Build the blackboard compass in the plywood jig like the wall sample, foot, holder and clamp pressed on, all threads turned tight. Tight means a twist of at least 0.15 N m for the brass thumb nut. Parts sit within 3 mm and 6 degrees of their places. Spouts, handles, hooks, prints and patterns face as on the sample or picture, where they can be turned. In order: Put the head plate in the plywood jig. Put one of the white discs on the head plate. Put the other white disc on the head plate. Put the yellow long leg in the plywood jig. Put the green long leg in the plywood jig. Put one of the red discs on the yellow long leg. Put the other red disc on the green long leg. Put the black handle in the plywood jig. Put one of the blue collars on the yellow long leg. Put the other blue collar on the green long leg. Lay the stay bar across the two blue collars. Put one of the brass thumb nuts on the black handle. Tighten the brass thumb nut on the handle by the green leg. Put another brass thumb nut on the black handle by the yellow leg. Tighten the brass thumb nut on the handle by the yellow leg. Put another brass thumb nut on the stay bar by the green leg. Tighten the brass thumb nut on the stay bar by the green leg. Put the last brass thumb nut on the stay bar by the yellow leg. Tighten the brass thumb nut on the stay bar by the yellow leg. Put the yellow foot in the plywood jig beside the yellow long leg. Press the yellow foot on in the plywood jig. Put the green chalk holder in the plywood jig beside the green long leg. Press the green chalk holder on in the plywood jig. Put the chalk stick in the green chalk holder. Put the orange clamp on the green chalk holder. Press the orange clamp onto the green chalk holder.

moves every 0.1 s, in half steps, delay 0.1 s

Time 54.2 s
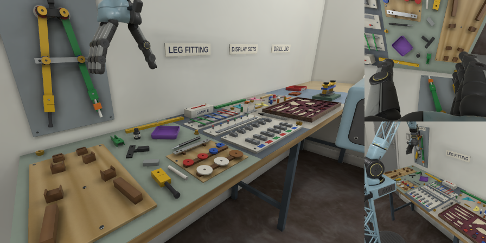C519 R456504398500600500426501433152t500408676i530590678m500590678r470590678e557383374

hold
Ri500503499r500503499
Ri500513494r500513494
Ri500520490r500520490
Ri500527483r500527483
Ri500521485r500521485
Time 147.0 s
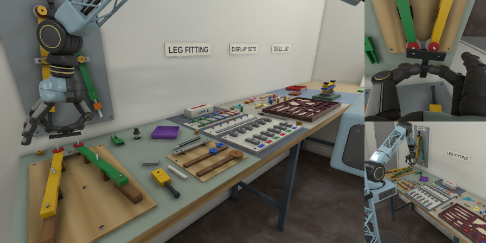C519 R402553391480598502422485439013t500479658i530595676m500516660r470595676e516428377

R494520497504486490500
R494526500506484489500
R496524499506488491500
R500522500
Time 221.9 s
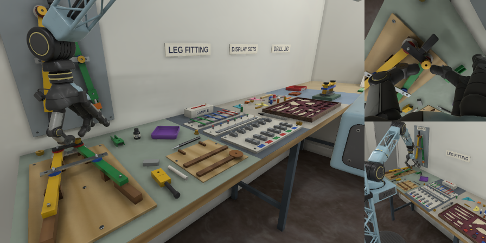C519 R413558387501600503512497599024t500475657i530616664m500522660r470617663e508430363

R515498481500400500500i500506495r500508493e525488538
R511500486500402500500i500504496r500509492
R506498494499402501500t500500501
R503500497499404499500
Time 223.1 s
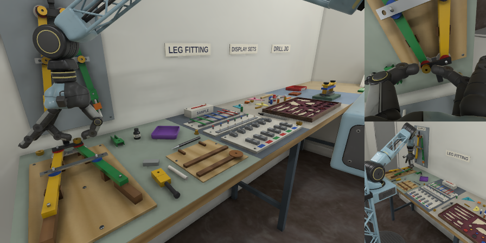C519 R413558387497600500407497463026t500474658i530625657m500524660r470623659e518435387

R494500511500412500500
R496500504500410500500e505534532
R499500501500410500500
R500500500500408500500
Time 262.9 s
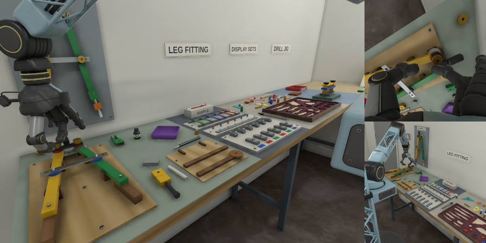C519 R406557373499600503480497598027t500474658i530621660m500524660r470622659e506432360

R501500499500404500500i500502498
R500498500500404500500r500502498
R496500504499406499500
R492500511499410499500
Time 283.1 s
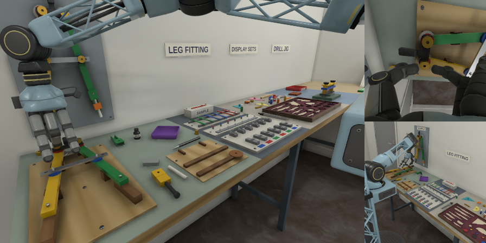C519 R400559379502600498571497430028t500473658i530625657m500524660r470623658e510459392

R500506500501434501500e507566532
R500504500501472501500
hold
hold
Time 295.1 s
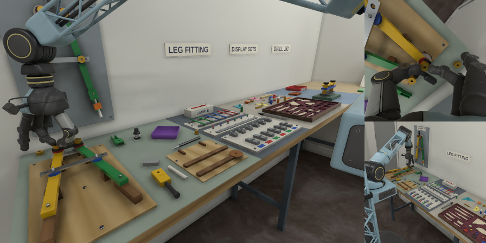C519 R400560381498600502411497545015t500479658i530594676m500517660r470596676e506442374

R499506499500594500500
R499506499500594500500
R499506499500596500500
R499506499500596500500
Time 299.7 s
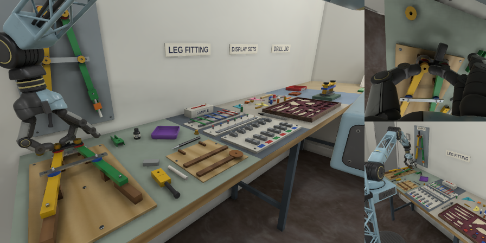C519 R401561380508599507571489569015t500479657i530605671m500517658r470605671e498443351

R500502500500540500500t500519489r500491504
R500502500500536500500
R500502500499528501500r500495502
R500502500499516501500
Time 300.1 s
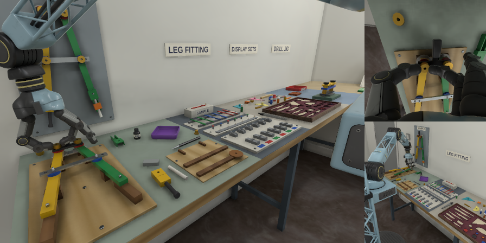C519 R401561380509599506586489550015t500479657i530599675m500517659r470596675e497445351

hold
hold
R500502500500514500500
R500502500500528500500
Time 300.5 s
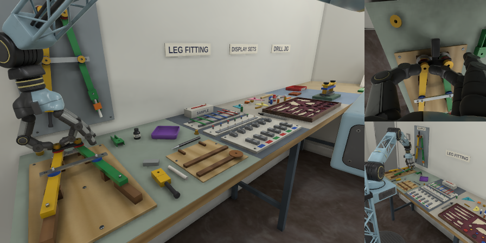C519 R401561380509599506587489548015t500479657i530599675m500517659r470595676e497445351

R499502499499536501500
R500502500499534501500
R500502500499522501500
hold
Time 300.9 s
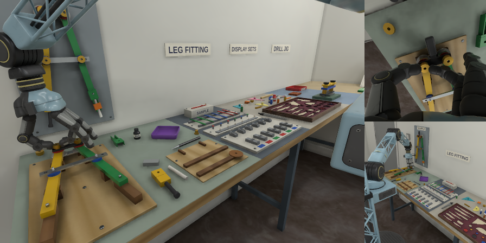C519 R401561380510599503596489527015t500479657i530599675m500518659r470595676e496446350

hold
R500502500500522500500
R500502500500540500500
R500504500499550501500
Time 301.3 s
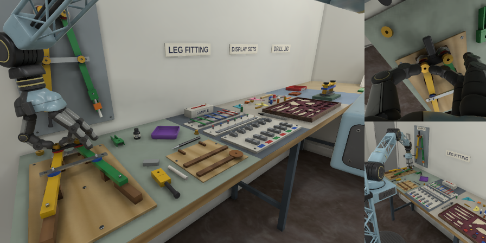C519 R401561380511599502599489513015t500480657i530599675m500518659r470595676e496447350

R500504500499548501500
R500504500500532500500
R500504500500514500500
hold
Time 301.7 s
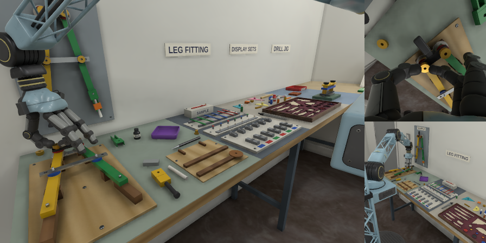C519 R401561380511599500599489492015t500480657i530599675m500518659r470595676e495447349

hold
Rt500510495m500483492
Rt500500501m500499500
Rt500499500m500500501
Rm500500499
Rt500499499m500500499
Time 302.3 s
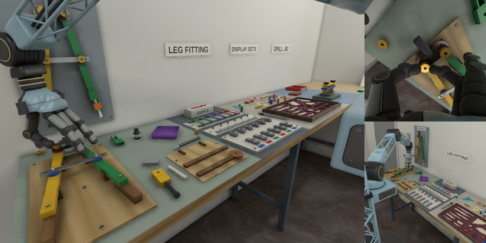C519 R401561380511599499599489491019t500478657i530599675m500520660r470595676e495447349

hold
Rt500495500i500502499m500504500r500502499
Rt500494501i500513492m500505501r500514493
Rt500494501i500519488m500505501r500520489
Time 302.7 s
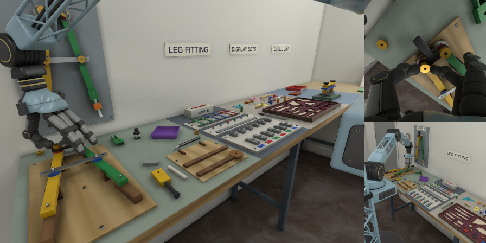C519 R401561380511599499599489491022t500476657i530600675m500521659r470595676e495447349

Rt500498501i500518487m500502501r500516490
R500494500i500511491r500515489
R500486500i500507494r500511491
R504472501i500505496r500508494
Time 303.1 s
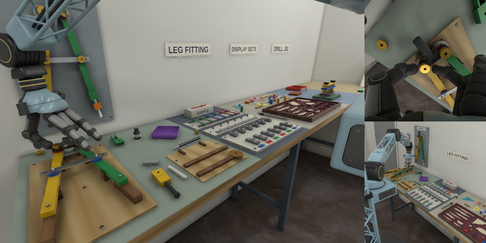C519 R401561380511599499599489491030t500472658i530619661m500525660r470616664e495447349

R510456504500498500500t500501500r500505497
R529454517500488500500i500501499
R556464537500476500500
R583482558499464501500i500501499
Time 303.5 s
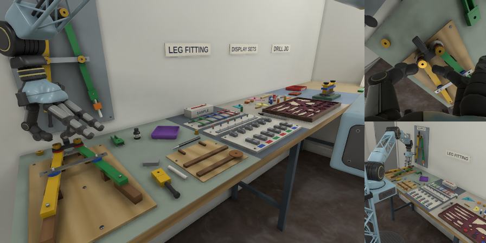C519 R403554381510599500599490494030t500472658i530624657m500525660r470625657e498441349

R600492572499458501500i500503497r500501499e559420546
R611496578500454500500e564422551
R614498581500452500500
R614498581500450500500
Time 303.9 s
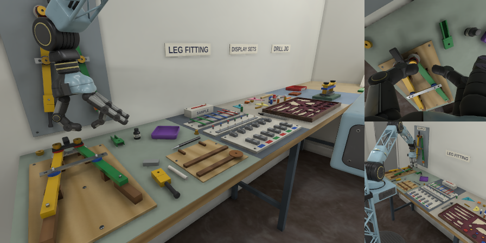C519 R422552395509600502597491522029t500473658i530622659m500525660r470623658e509425357

R611500583500450500500
R609498586499450501500
R606498592499452501500
R605498596500452500500e570470566
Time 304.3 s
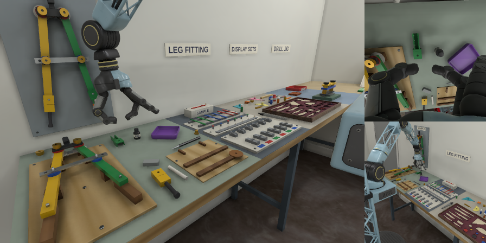C519 R445552412507600505583492555029t500473658i530622659m500525660r470623658e523413368

R603500598500452500500
R604500593499450499500
R607498591500450500500
R610500588499452501500
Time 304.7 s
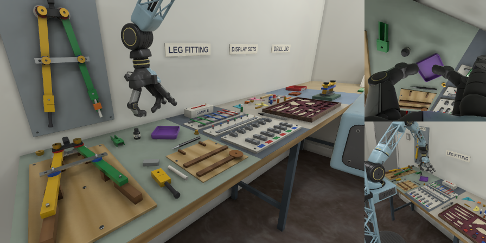C519 R467552431504600506559493581029t500473658i530622659m500525660r470623658e538407381

R613498585497452500500e586484561
R614498581499452499500e587488560
R613500576500452500500
R611500572499454501500
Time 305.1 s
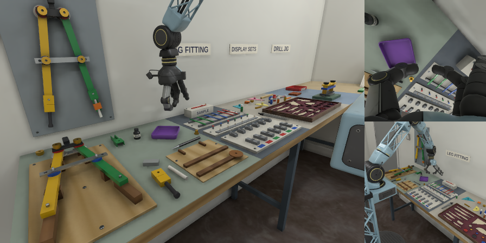C519 R490552449502600506527494596029t500473658i530622659m500525660r470623658e555403393

R614500572497454500500
R615500571499454499500
R615498571500454500500
R613498571500452500500e595506543
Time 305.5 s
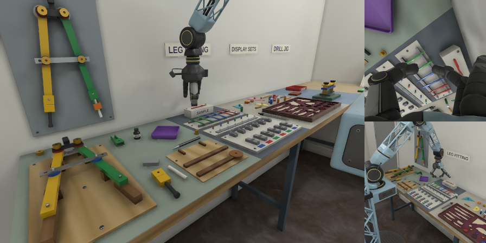C519 R513552463500600505494495600029t500473658i530622659m500525660r470623658e573402402

R616500576499452499500e598514545
R614502581499452499500
R611500583499452499500
R610500585499450499500
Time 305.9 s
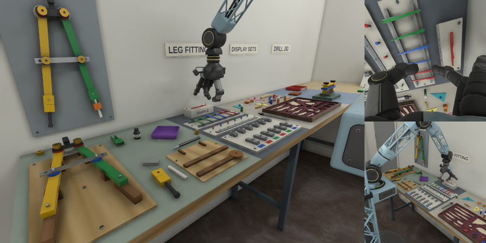C519 R539552481498600504456496590029t500473658i530622659m500525660r470623658e597406413

R611500586499450499500
R613500585499452499500e591540536
R613500585500452500500e590542534
R610500585501452499500e584546531
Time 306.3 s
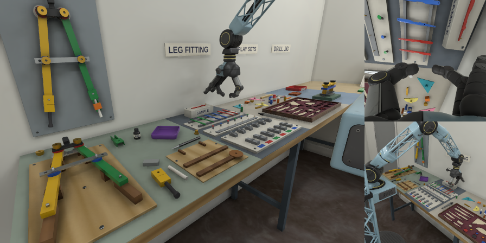C519 R562551498498600501428498569029t500473658i530622659m500525660r470623658e616414420

R607500588501450499500
R604500591500450497500
R603500595500450497500
R599502599500452497500
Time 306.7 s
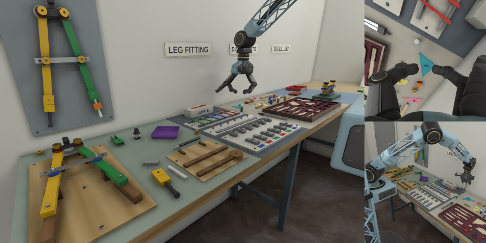C519 R582551514498600500410498543029t500473658i530622659m500525660r470623658e628422425

R595502603501452499500
R590504602501454499500e533590541
R579508594503458497500e522590538
R565518580503464497500e505586538
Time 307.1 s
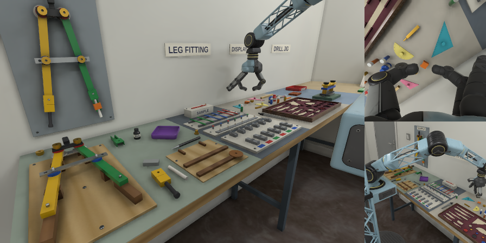C519 R602552534499600499401499510029t500473658i530622659m500525660r470623658e636439433

R539532563503474497500
R520538545501484499500
R506534525501492499500
R500522508
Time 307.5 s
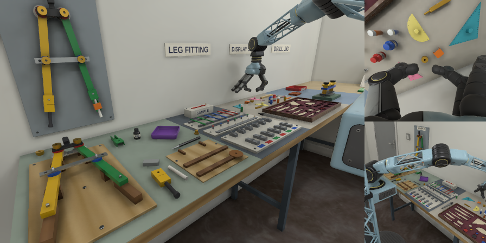C519 R612557548499600499400499490029t500473658i530622659m500525660r470623658e636456440

R497510500
hold
hold
hold
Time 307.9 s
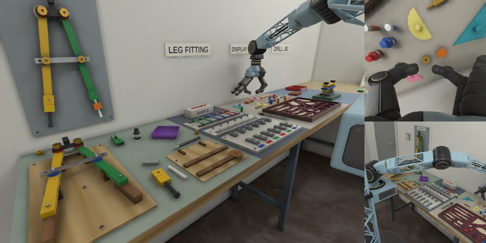C519 R612560549500600499401500489029t500473658i530622659m500525660r470623658e635458441

hold
R500506500500506500500
R499514501501512499500
R496526501501522499500
R496534501501526501500
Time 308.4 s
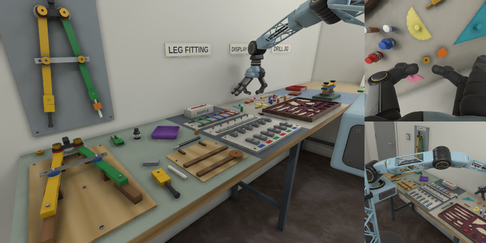C519 R612562549501600500400501495029t500473658i530622659m500525660r470623658e634459441

R497540500501522501500
R499538501500516500500
R496530504
R496522504r500504496
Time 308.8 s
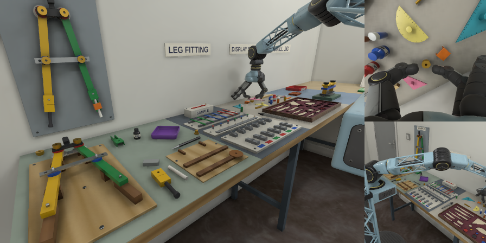C519 R612569549500600500400500507029t500473658i530622659m500525660r470621660e634462442

R496512504
Rr500505495
Rr500506494
Rr500507493
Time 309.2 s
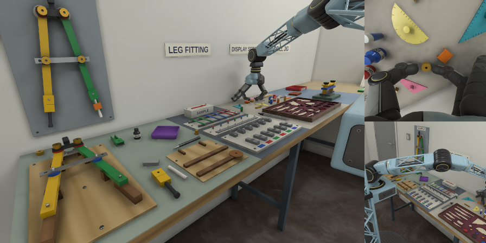C519 R612571549499600501400499507029t500473658i530622659m500525660r470620661e635463442

Rt500502500i500503497m500498500r500507494
Rt500505500m500495500r500505495
Rm500495500
Rt500504500i500503497m500495500
Rt500503500m500495500
Rt500503500m500495500
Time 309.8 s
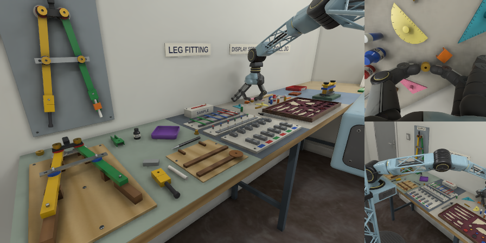C519 R612571549499600501400499507020t500477658i530621660m500520660r470618662e634463442

Rt500503500m500495500
Rt500500499i500503497m500497498r500506495
Rt500502498i500501499m500495497r500504497
Ri500499501r500501499
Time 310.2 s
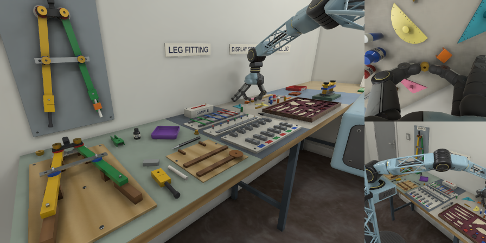C519 R612571549500600501400500507016t500478658i530620661m500517660r470619662e634463442

R496500504t500504498i500497502m500494497r500498501
R497492503t500505498i500496503m500493497r500496503
R499482501i500495504r500492506
R497462500t500506497i500492506m500492496r500492505
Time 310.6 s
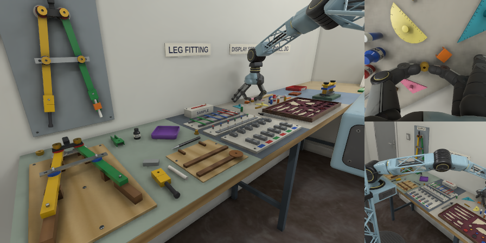C519 R611571549500600500400500508016t500478658i530616664m500517660r470616664e634463443

R494442494t500505498i500492505m500493497r500492505
R486424478t500503498i500496502m500495498r500493504e511440480
R473418457500500500500i500499500m500496498r500494503
R450424431i500497501m500495498r500497501
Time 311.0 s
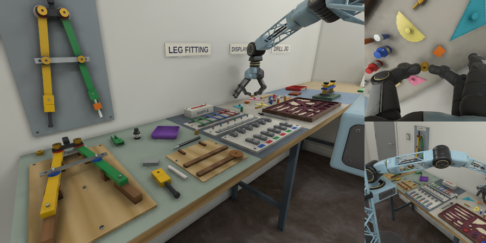C519 R610561548500600500400500509016t500478658i530608670m500517660r470606670e634455440

R428440410500498500500t500504498i500495503r500499501
R411460402499496501500t500503498i500495503
R404474401497496500500t500504498r500499501e483422461
R398488404497496500500i500497502m500494497r500497501e476438468
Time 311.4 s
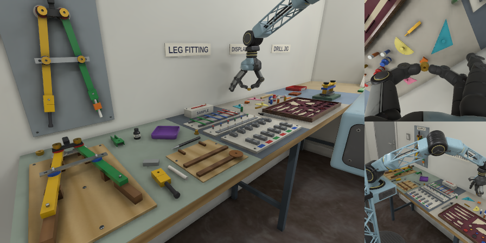C519 R597548531501600501400500508016t500478658i530604672m500517661r470604672e634434431

R397496402i500495502m500493497r500497502
R398498401499496501500t500505497i500495502m500492496r500495502
R401498398i500495502m500491496r500495502
R401500398499496501500e463456472
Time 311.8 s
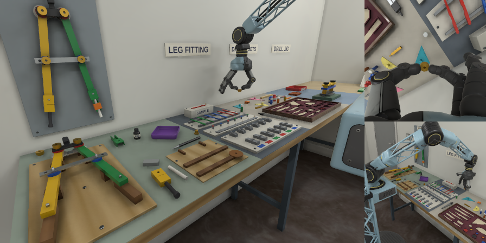C519 R576546512501600501400501505016t500478658i530598674m500517661r470600674e628421424

R401500398i500497501r500498501e462462476
R402500399497496500500i500498501m500492496r500498501
R402498397
R402500397499496501500m500491495
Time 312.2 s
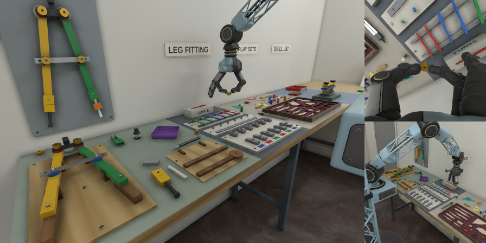C519 R556547491501600501400501503016t500478658i530595676m500517661r470596676e618411419

R404500395e452472475
R405500397499496501500
R404498398
R404500395497496500500
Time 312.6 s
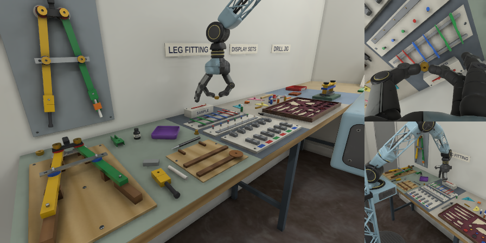C519 R536547470500600501400500501016t500478658i530595676m500517661r470595676e607405413

R404500395m500492496e440486478
R404500398499496501500t500505498m500493497e440490478
R404500398m500492496e437492478
R404498398500496500500m500493497e433492477
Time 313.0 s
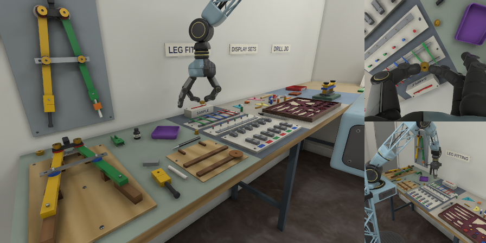C519 R514547446500600501400500498016t500478658i530595676m500517661r470595676e590401407

R404498395t500504498i500501500m500494497r500501500e432496478
R404500395499496501500t500505498m500493497e430500477
R404500395t500505497i500499500m500492496r500499500e429502475
R405500397499496501500i500499500m500491495r500499500e428506474
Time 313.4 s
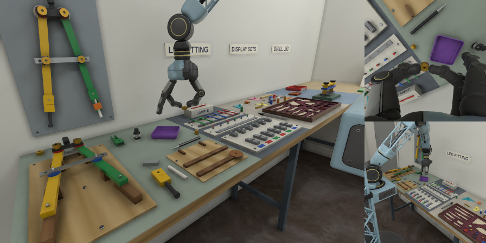C519 R494547424500600501400500496016t500478658i530596676m500517661r470596676e576401402

R404498398m500492496e428510474
R405500397500496500500e426512473
R405500397t500504498i500501500m500494497r500501500
R404500395499496501500m500493497
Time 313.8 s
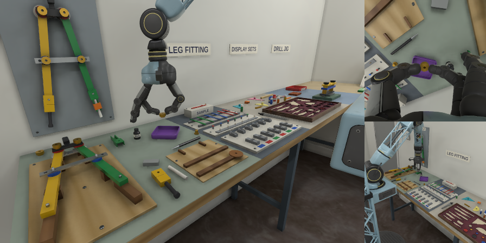C519 R477547406501600501400501494016t500478658i530595676m500517661r470595676e564402398

R404500395t500505497m500492496
R405500399499496501500i500499500m500493496r500499500e426526467
R407500401t500503498i500501499m500495497r500501499e426528467
R415500409i500505498m500495498r500505498e432528467
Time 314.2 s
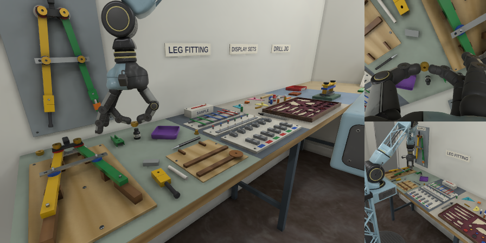C519 R454547382501600500400501491016t500478658i530595676m500517661r470595676e544408389

R425500419500498500500i500508496r500508496e439526468
R443506436e450526474
R456512451500498503500i500505497r500505497e460522481
R474518472500498503500i500504498r500504498
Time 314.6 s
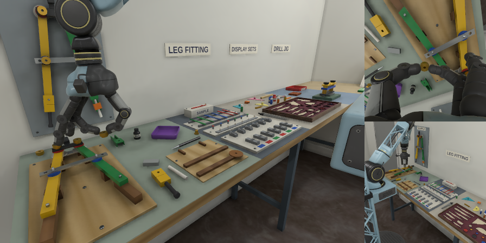C519 R441547368501600500400501490016t500478658i530602673m500517661r470602673e534412384

R487516487
R499512499i500502499r500502499
Ri500501499r500501499
hold
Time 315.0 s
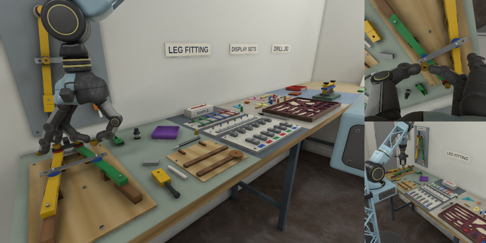C519 R437551364500600500401500490016t500478658i530606671m500517661r470606671e530415383

hold
hold
R499506499
R499514499501500504500
R499524499
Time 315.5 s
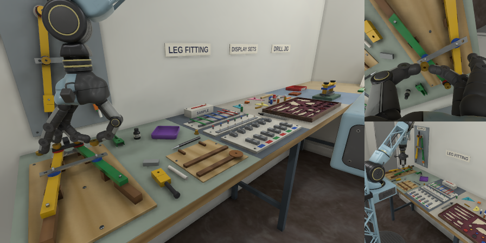C519 R437551364500600500401500490016t500478658i530606670m500517661r470606670e530416382

R500526500501500504500
R500524500
R500520500501500501500
R500514500
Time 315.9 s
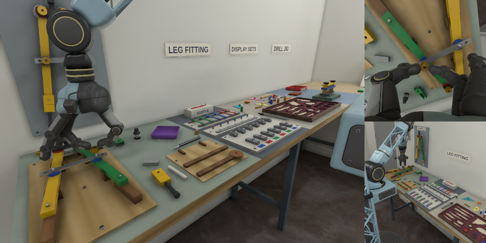C519 R437557364497600501401497490016t500478658i530607670m500517661r470607670e528417382

R500510500
R500506500
hold
hold
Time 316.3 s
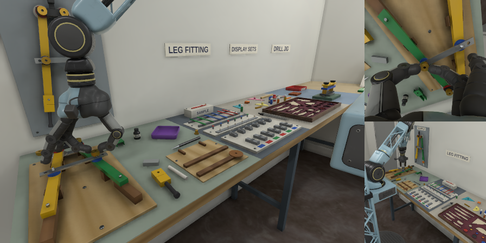C519 R437558364497600502401497489016t500478658i530607670m500517661r470607670e528418382

R500502500500540500500t500504498i500499501m500492496r500499501
R500502500500578500500t500506497i500496503m500489494r500496502
R500502500500598500500t500508496i500493504m500486492r500493504e485482452
R499502501500600500500t500509496i500492504m500485492r500492504
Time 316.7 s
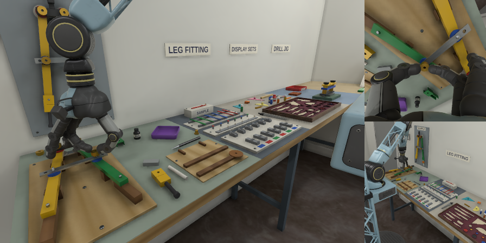C519 R437558364498600503403497524016t500478658i530604672m500517661r470604671e526416378

R500502503500602500500i500494503m500484491r500493504
R500502503500604500500i500495502
R500502503500606500500r500497502e485490452
R500502503500606500500r500498501
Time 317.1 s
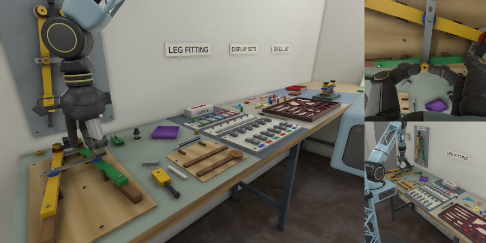C519 R437558365500600503452497587016t500478658i530596675m500517661r470596676e523412366

R500502503500606500500
R501502504500608500500e485496455
R501502504501610499500
R503502503501610499500
